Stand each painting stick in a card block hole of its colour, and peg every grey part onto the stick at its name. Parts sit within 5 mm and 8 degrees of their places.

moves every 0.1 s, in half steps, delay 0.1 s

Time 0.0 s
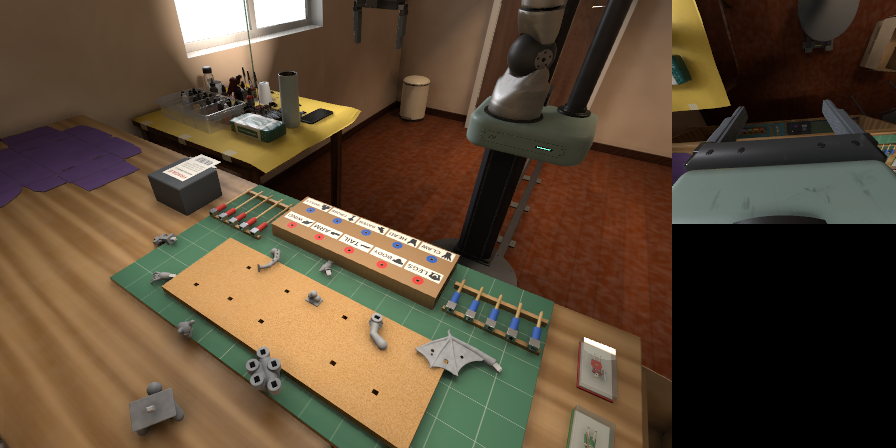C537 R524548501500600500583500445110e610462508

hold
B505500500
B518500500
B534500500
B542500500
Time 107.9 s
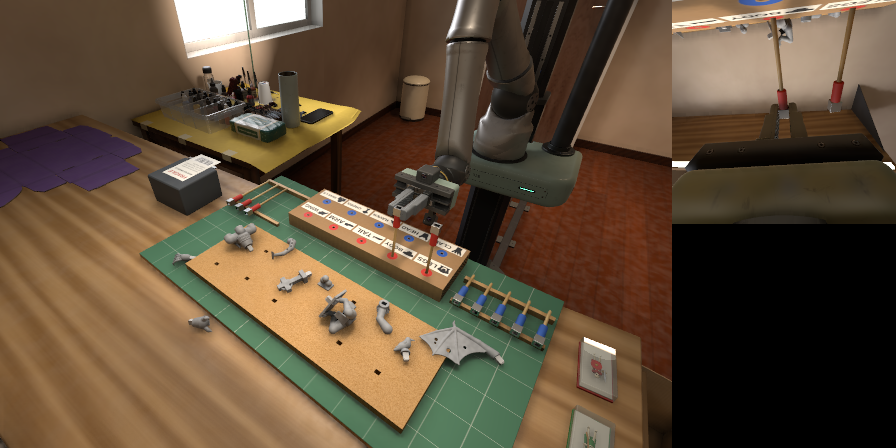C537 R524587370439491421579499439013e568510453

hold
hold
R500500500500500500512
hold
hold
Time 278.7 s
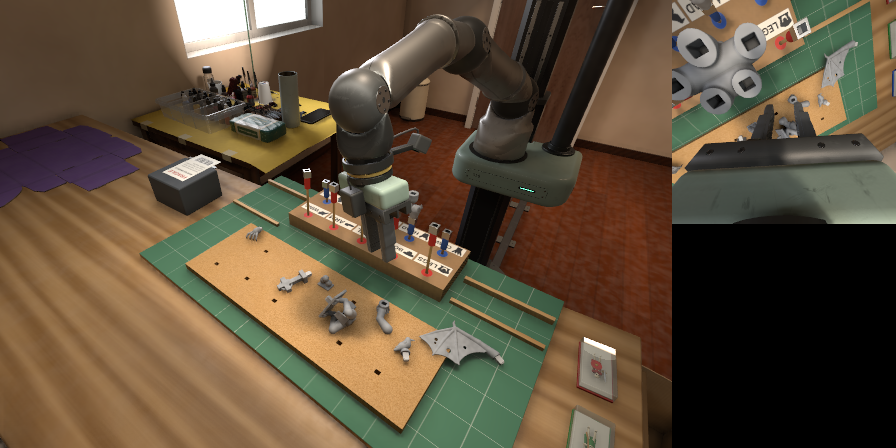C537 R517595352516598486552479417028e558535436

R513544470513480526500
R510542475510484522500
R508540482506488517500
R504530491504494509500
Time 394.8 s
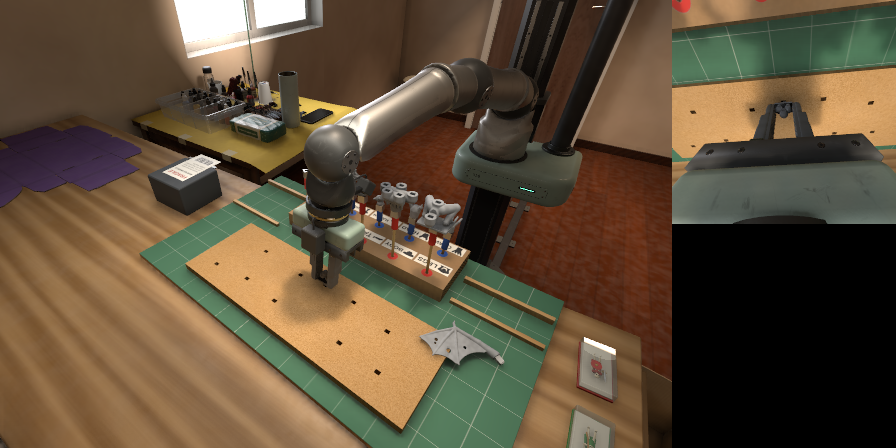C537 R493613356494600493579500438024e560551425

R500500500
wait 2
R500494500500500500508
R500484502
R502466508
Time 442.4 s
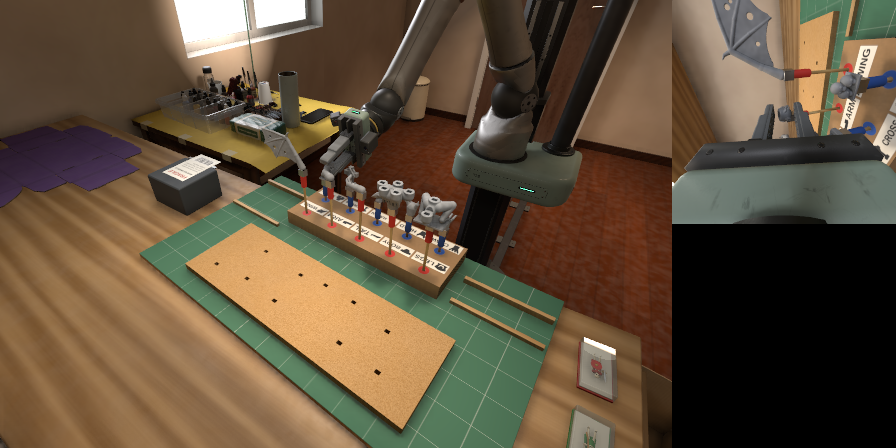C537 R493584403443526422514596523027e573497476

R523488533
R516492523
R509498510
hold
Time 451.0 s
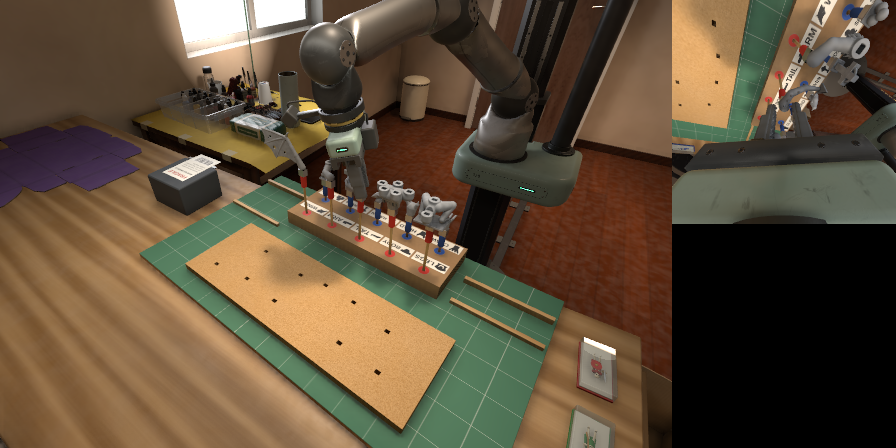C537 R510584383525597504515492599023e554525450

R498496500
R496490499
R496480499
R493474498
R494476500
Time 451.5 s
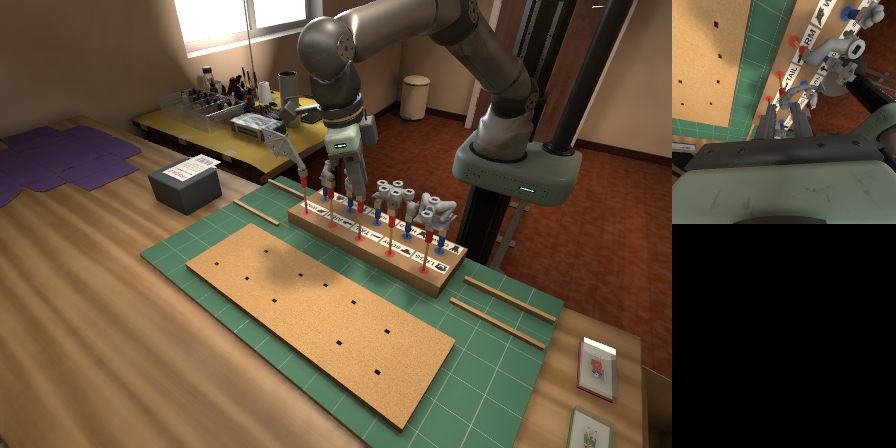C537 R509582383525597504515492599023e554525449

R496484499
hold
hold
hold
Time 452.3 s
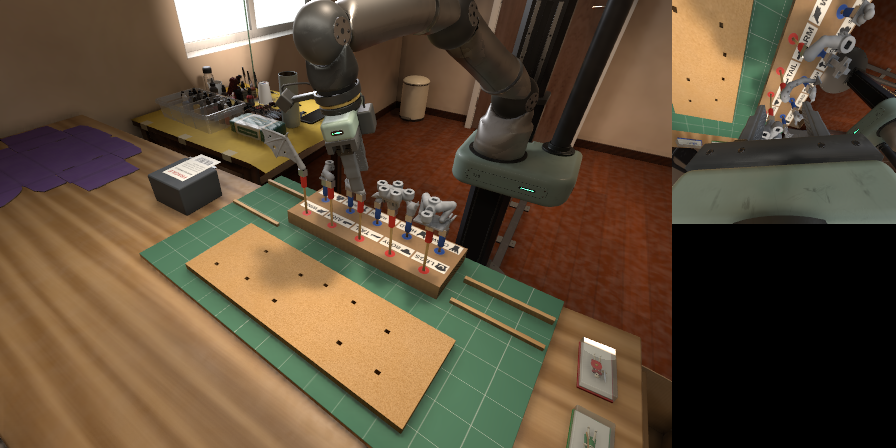C537 R509578382526596502519493598054e554526448

R517480487491526490500
R519478485491528488500
R518478483491528488500
R521478484491528488500
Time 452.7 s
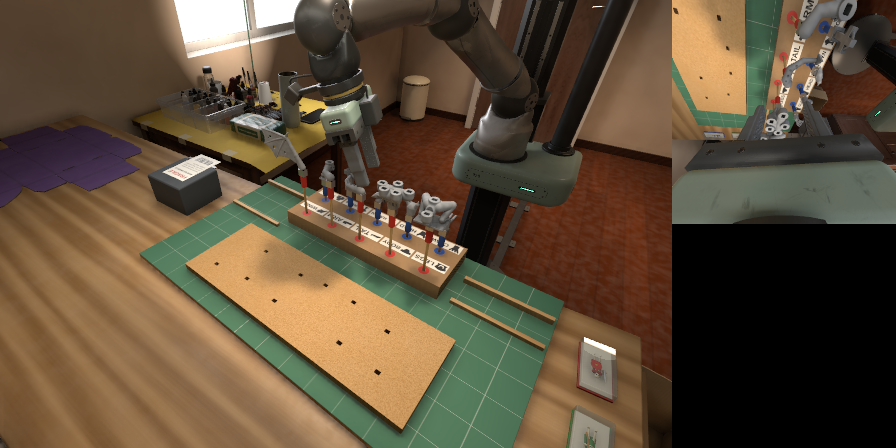C537 R513574379532594490536497593054e554523452

R519482485491528488500
R519484485493526487500
R517494487495520489500
R516504490496512493500
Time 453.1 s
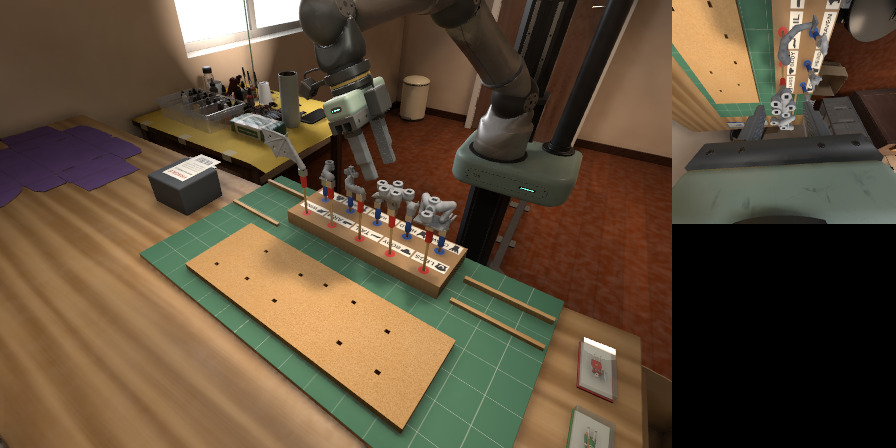C537 R517569376537590477555498584054e556518456

R510508491497506497500
R505508495
hold
hold
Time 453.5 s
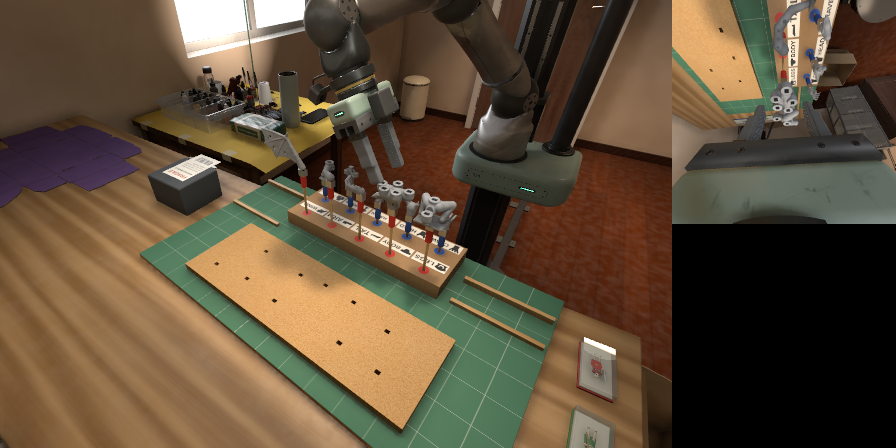C537 R519571374539588473560498580054e556517458

hold
R504508499
R507516496
R511524493
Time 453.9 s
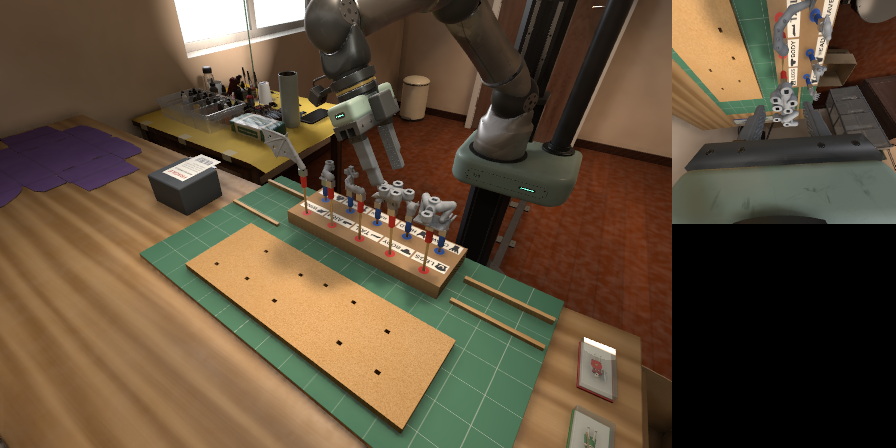C537 R520572374539588473560498580054e556517458

R512528491
R511522493
R507514496
R503506497
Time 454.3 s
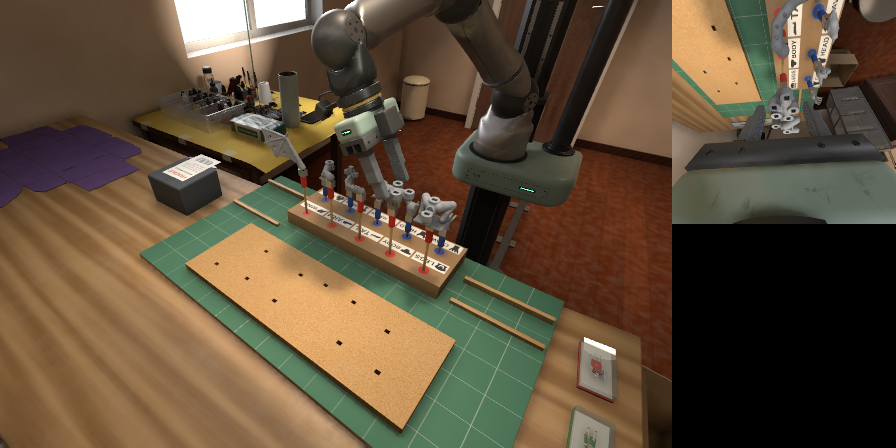C537 R522577372539588473560498580054e556517458

hold
hold
R500500502500500500497
hold
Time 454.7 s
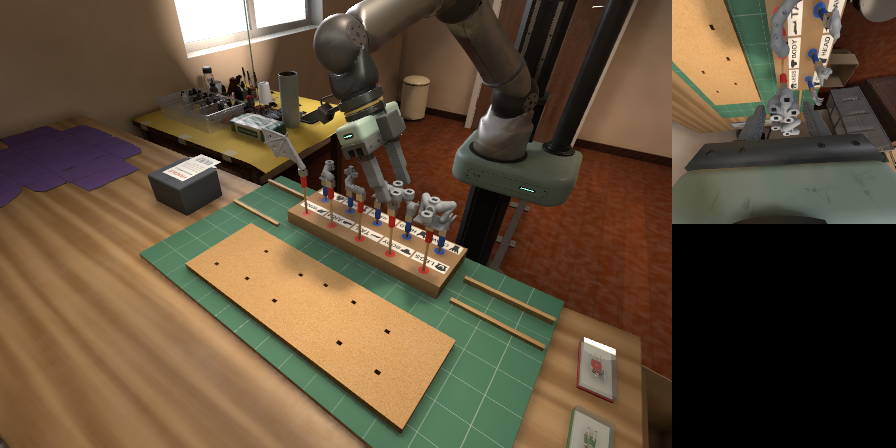C537 R523578372539588473560498580054e557517457

R500500500500500500497
hold
R500500500500500500497
hold
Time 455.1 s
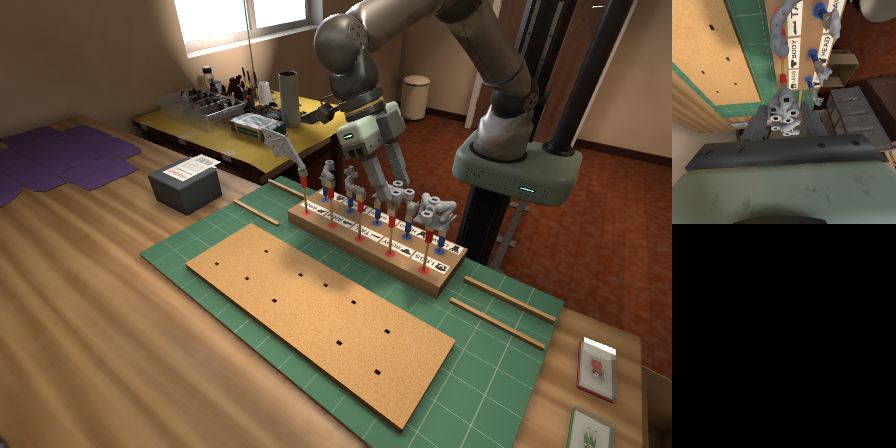C537 R523578372539588473560498580047e557516458

R500500500500500500497
hold
R500500500500500500497
hold
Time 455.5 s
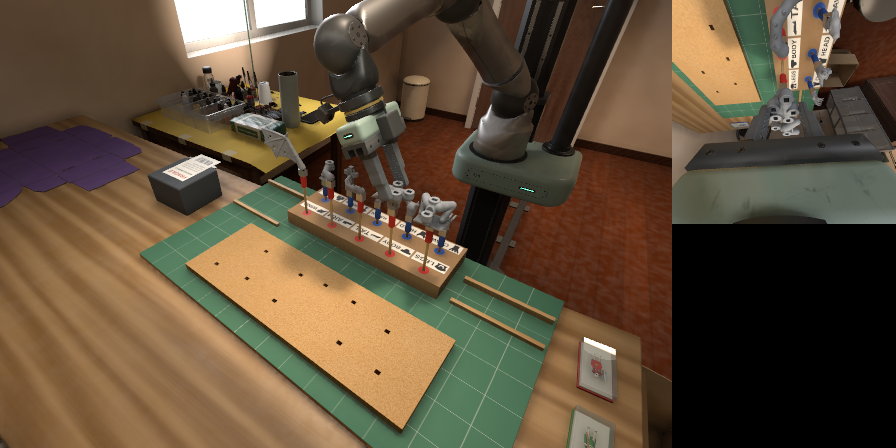C537 R523578372539588473560498580041e557516458

R500500500500500500497
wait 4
R502500500500500502500
R506500500501500504500
R508500500500502506500
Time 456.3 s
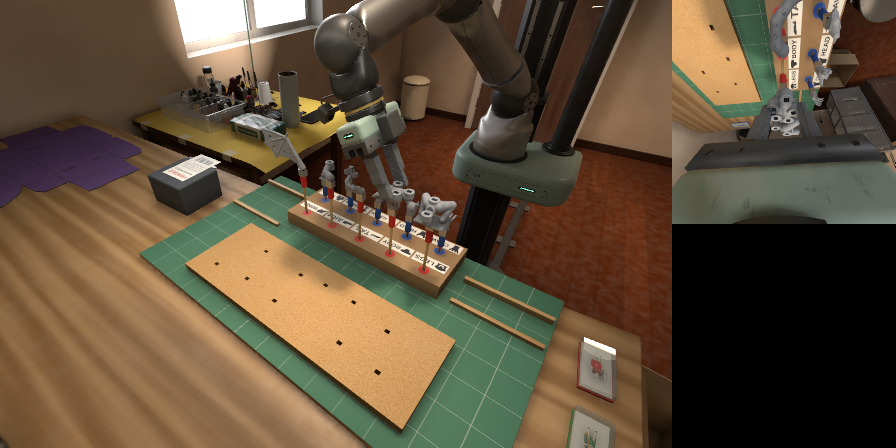C537 R523578372538588473560498580038e557516458

R508500500500502508500
R508500500500500506500
R506500499499500504500
R502500501
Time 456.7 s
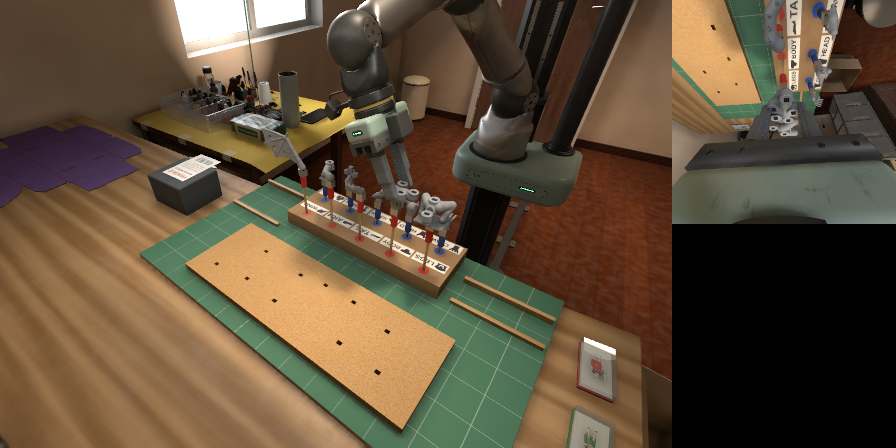C537 R525578372534590473560501580038e560513459

R502500500500500502500
R500500500
R498500500
R496500501501500498500
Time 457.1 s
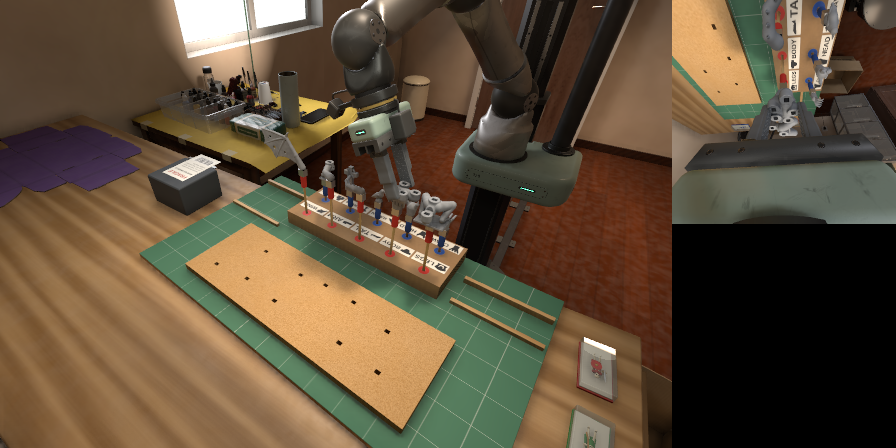C537 R525578372532591473560502580038e560512459

hold
R498500499500500498500
hold
hold
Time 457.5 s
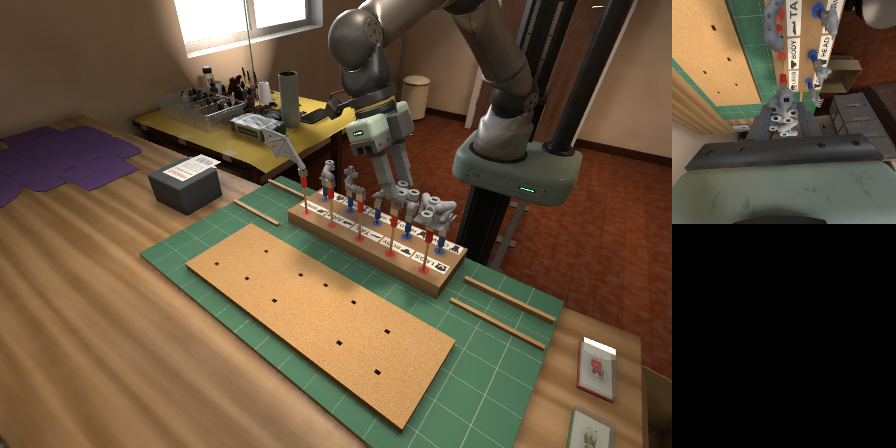C537 R524578372534590473560501580038e560513459

hold
R500500500500500500510
hold
hold
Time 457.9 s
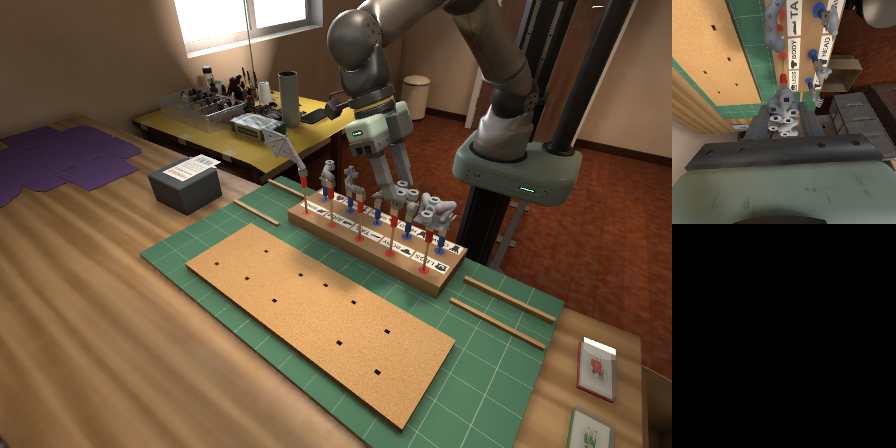C537 R524578372534590473560501580048e560513459

R498496500
R497488503
R491478506
R488470509
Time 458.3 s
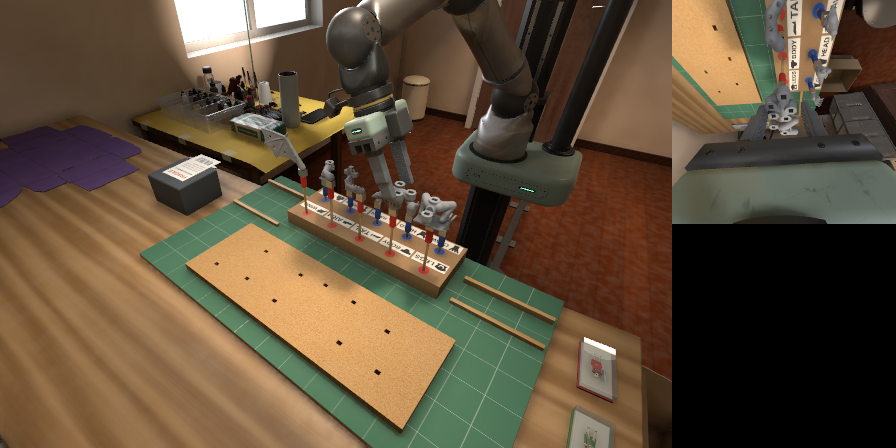C537 R524576372534590473560501580048e560513459

R490474509
R493482506
hold
R498498500
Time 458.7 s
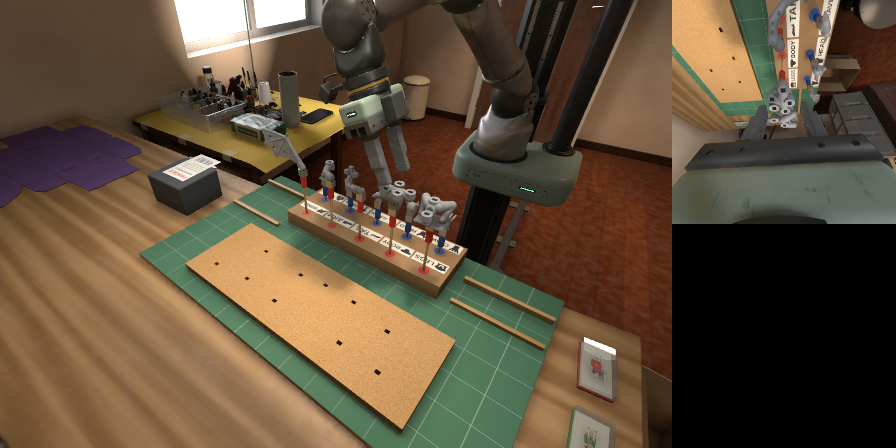C537 R522571374534590473560501580048e560512459

R500500500
hold
R502500501
R508498508
R516492521
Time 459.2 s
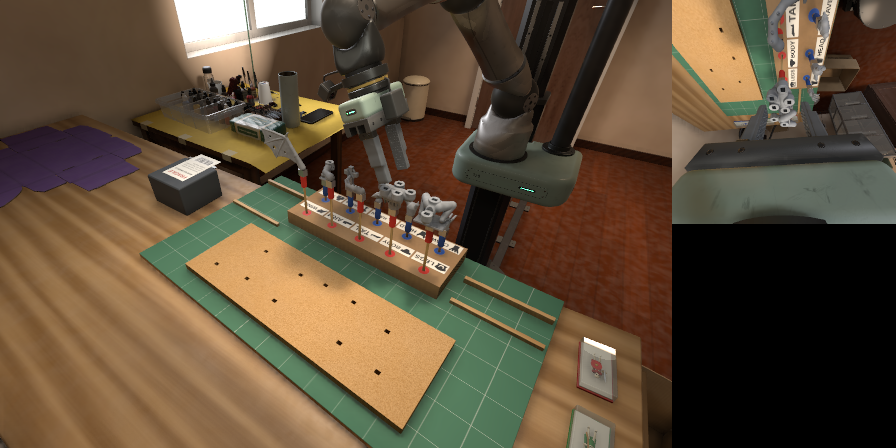C537 R522571374534590473560501580048e560512459

R531486540
R545484555
R554480565
R556478568500500500540
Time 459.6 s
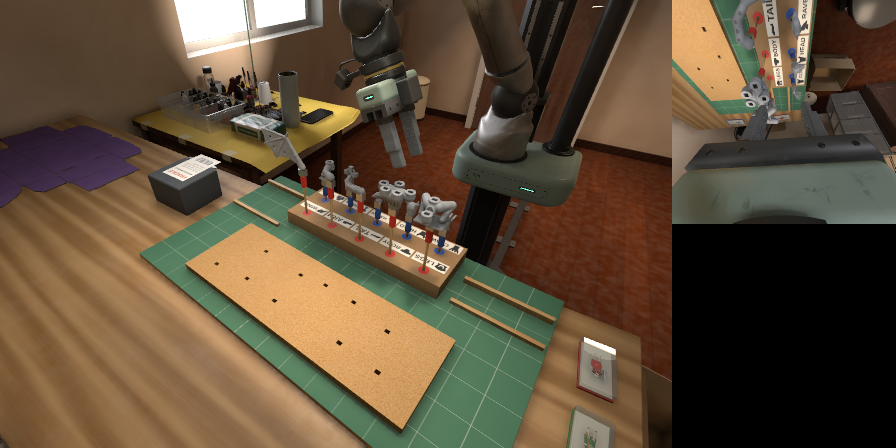C537 R530568384534590473561501580048e566504467

R559478572502500500540
R559478572501500498540
R559476572500500498522
R557478570
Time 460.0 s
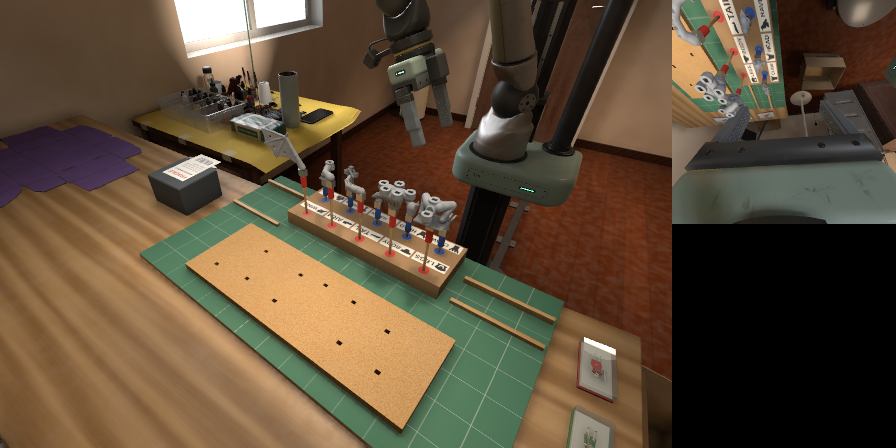C537 R543563399534590473561501579110e581492479

R554480565
R547482556
R533486539
R518492522
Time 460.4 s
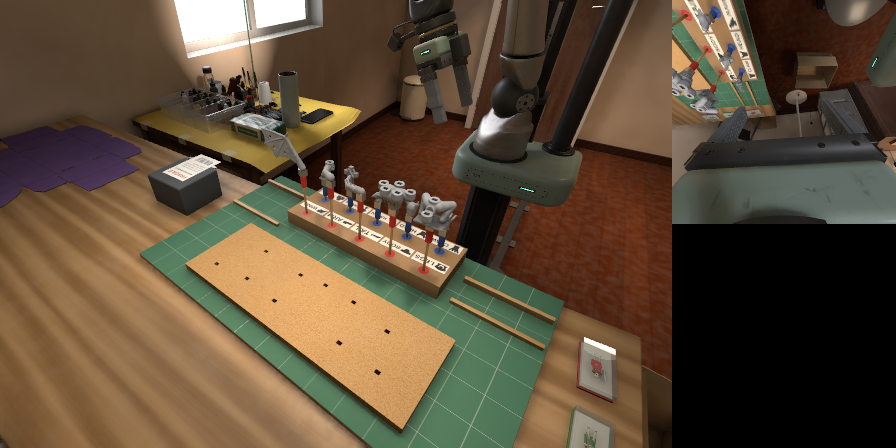C537 R554559413534590472561502579110e599485486

R507498511502500500500
hold
hold
hold
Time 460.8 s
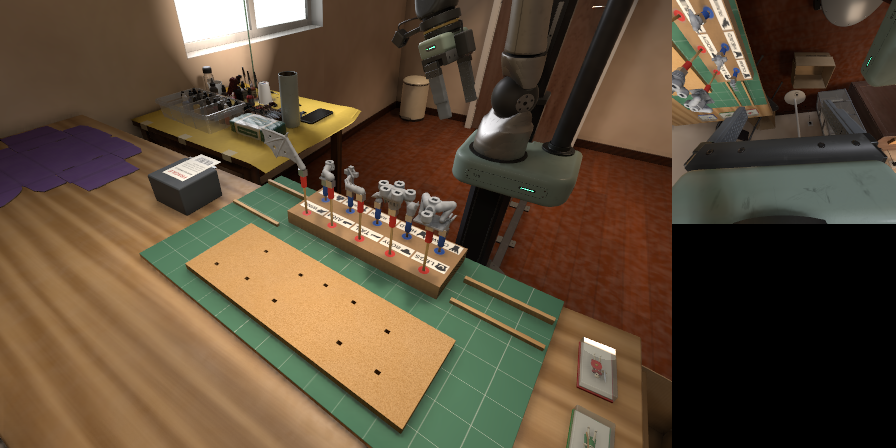C537 R556558415534590473561501579110e603484487

hold
hold
hold
hold
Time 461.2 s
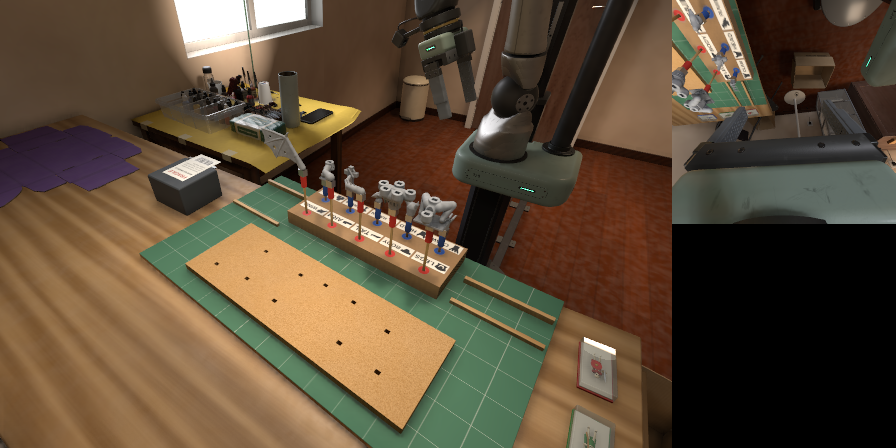C537 R556558415534590473561501579110e603484487

hold
hold
hold
hold
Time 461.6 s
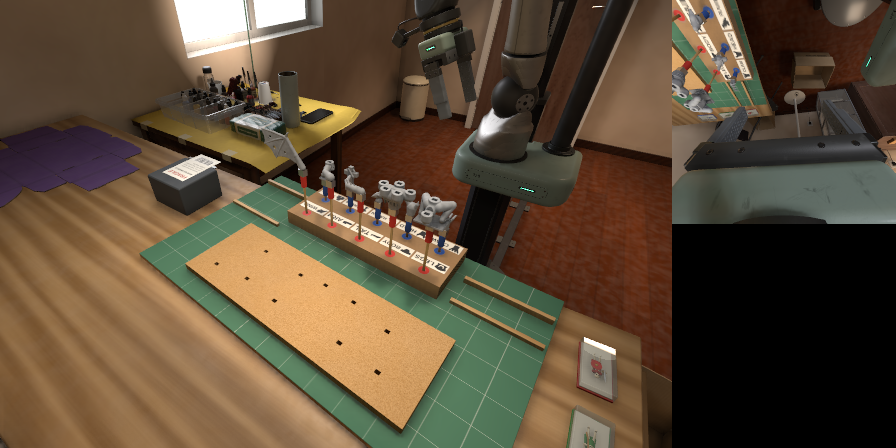C537 R556558415534590473561501579110e603484487

done
